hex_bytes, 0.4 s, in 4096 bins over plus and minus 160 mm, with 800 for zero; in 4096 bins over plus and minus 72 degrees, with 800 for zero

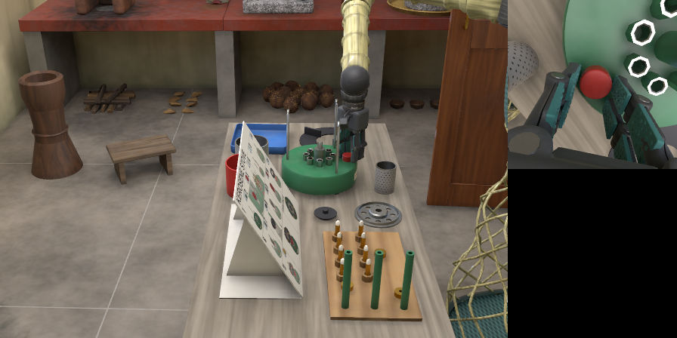R 280 854 1717, 0 100 0, -69 0 72, 39. Camera 943, -1 47 88, 100 2 0

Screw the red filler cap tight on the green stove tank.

80083F8038028025AFA6F
